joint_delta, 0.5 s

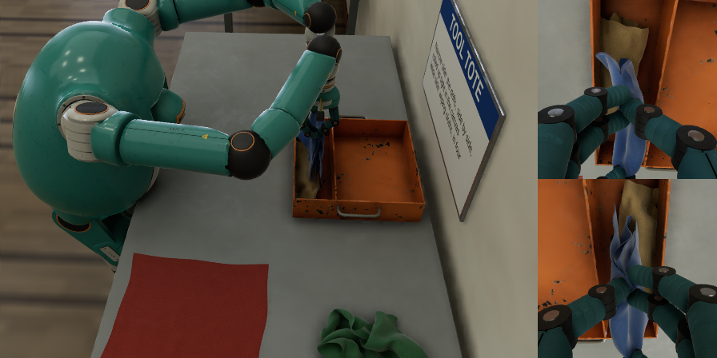R joints 104 41 -60 84 92 -99 -115, 529 -47 184, 1 8 -100, -100 -1 -1, 0, tips 0 -6 145, 12 8 145, -12 6 147. L joints 106 45 -65 86 -84 95 65, 527 56 186, 2 -9 -100, 100 1 1, 0, tips 0 4 146, 12 -6 147, -12 -5 147. Torso joints 440. Base. Camera 445 -1039 1022, -3 70 -71, 100 3 0

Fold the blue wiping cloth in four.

R500468485410448536430500t500528482i500481490m500474485 L497469482417449466443501t500468478i500526486m500524486 B500500500
